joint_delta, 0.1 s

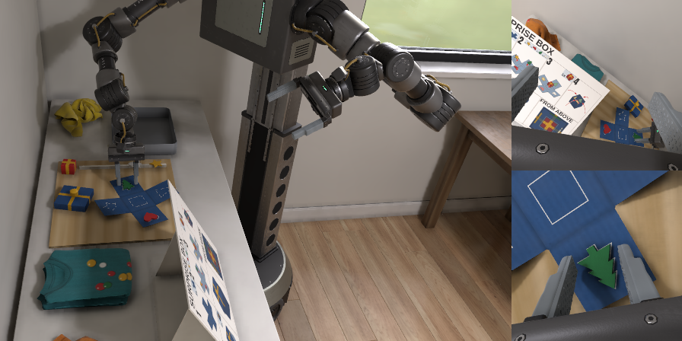R joints 55 24 -97 84 -43 -26 -102, 480 -108 38, 16 26 -95, 84 -54 -1, 42. L joints -24 66 54 139 -60 -3 -62, 436 413 505, 81 -40 -42, -29 -91 31, 110. Torso joints 911. Base. Camera 1304 975 1040, -68 -48 -56, -65 75 14

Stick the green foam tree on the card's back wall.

R500500500500500500500472 B500500500
